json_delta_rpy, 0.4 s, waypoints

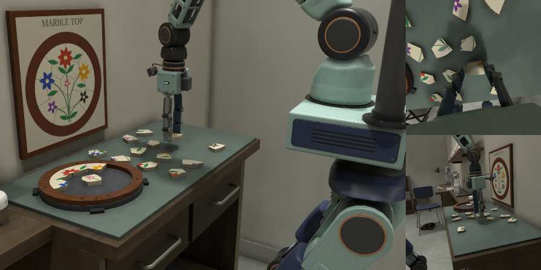R 507 -92 71, 1 0 -100, 9 -100 0, 55. Base. Camera -116 1009 468, 41 -86 -31, -90 -44 4

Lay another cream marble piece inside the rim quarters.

{"arm": {"position": {"x": 5.4, "y": 54.5, "z": 11.0}, "rotation": {"roll": 0.0, "pitch": -0.1, "yaw": 22.0}, "grip": 0.35}}
